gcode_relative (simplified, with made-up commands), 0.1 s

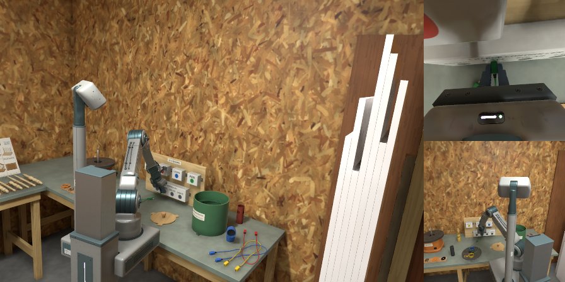R 681 162 71, 49 -10 -87, -20 -98 0, 14. Base. Camera -1052 -822 892, 91 34 -22, 37 -93 8

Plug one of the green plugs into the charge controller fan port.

G91 G1 X0.7 Y0.2 Z0.0 A0.0 B0.0 C0.0 S31.2
M100 (base) -0.4 0.0 0.0
